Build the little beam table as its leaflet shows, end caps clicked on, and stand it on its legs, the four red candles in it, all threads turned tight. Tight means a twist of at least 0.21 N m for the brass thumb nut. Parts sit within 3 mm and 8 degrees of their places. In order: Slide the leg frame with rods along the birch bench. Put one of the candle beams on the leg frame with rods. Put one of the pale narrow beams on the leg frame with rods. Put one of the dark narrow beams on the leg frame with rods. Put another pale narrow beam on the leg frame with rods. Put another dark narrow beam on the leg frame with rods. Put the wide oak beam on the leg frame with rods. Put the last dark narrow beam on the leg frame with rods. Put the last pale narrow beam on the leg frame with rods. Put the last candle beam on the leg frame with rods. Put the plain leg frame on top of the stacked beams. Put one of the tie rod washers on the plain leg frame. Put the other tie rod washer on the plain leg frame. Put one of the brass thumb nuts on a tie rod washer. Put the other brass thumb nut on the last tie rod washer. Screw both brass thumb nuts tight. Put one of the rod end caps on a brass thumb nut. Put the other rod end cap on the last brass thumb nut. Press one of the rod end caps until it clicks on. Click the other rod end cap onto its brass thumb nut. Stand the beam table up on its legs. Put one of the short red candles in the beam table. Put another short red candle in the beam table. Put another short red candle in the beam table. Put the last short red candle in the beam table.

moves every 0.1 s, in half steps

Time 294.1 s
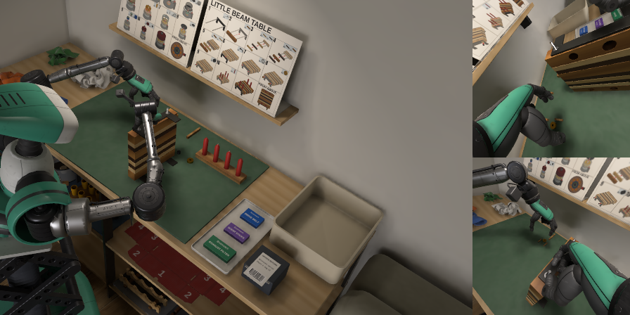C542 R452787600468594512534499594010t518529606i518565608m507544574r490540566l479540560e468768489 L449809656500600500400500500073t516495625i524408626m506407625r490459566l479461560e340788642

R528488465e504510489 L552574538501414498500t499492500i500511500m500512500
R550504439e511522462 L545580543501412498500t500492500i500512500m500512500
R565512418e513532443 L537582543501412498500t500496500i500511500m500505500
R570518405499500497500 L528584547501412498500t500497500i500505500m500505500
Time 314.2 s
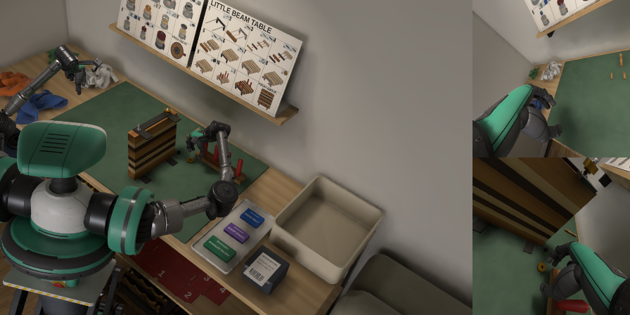C542 R507833620500600500437500578043t515517625i524575625m507576625r490540566l479539560e530789519 L391779637500600500510500400040t515481625i523426625m506425625r490460566l478461560e337779570

R500512512m500501500
hold
hold
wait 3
R499496502
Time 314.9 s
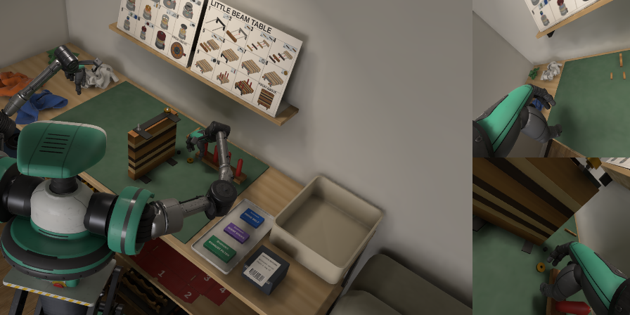C542 R507834621500600500437500578044t515517625i524576625m507576625r490540566l479539560e529790521 L391779637500600500510500400040t515481625i523426625m506425625r490460566l478461560e337779570

hold
hold
hold
R498500503
R493500508
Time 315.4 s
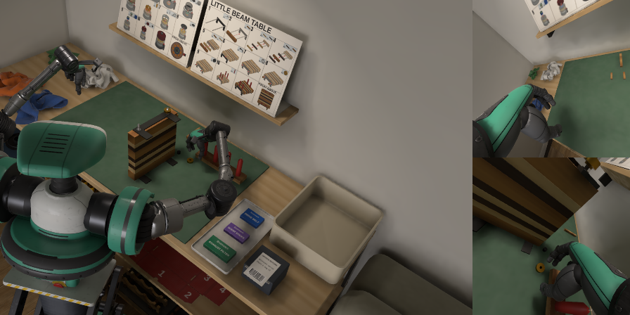C542 R507833621500600500437500578044t515517625i524576625m507576625r490540566l479539560e529790521 L391779637500600500510500400040t515481625i523426625m506425625r490460566l478461560e337779570

R487502513
R482504519
R481508521
R483510520
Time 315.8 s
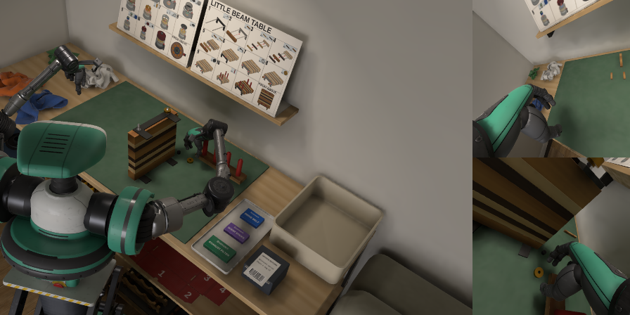C542 R504834625500600500437500578044t515517625i524576625m507576625r490540566l479539560e526790525 L391779637500600500510500400040t515481625i523426625m506425625r490460566l478461560e337779570

R490516513
R493522508500500500500e493500508
R499526502
R500526500
